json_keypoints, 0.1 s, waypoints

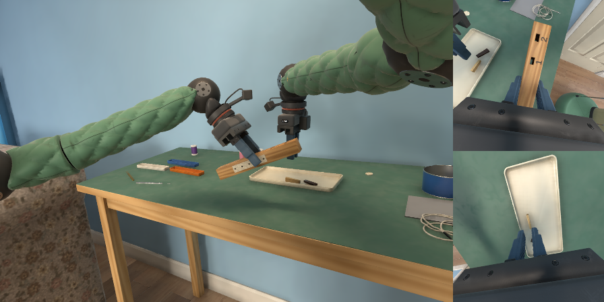R 959 12 91, 1 6 -100, 100 -1 0, 15. L 788 32 124, 11 -63 -77, -98 -18 0, 30. Camera 165 -311 328, 80 55 -24, 55 -83 -9
{"right": {"points": [958.8, 5.3, 210.9, 942.0, 12.5, 91.0, 976.9, 12.3, 91.2]}, "left": {"points": [774.2, 108.3, 216.3, 763.1, 27.9, 124.5, 811.9, 36.6, 124.4]}}

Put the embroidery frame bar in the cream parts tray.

{"right": {"points": [953.2, -73.8, 256.0, 936.1, -66.0, 136.2, 970.9, -66.2, 136.3]}, "left": {"points": [781.2, 107.5, 217.7, 784.9, 30.5, 125.2, 804.6, 34.1, 125.2]}}
